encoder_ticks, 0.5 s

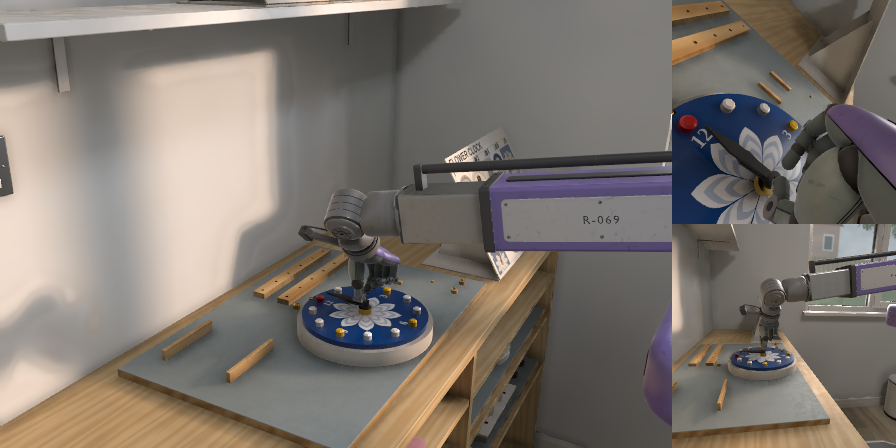R joints -8 80 109 -37 -83 97, 651 -31 88, 0 0 -100, 11 -99 0, 0, tips 18 36 106, 19 59 105, 6 36 86, -8 31 78, -18 33 70. Torso joints 692. Base. Camera 69 958 650, 52 -79 -34, -83 -55 1
1961,2957,109,1623,1104,3154,0,18,36,106,19,59,105,6,36,86,-8,31,78,-18,33,70,692,0,0,2048

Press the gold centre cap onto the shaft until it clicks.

1961,2965,108,1623,1098,3148,5,18,31,105,18,64,105,6,36,86,-8,31,77,-18,32,70,692,0,0,2048
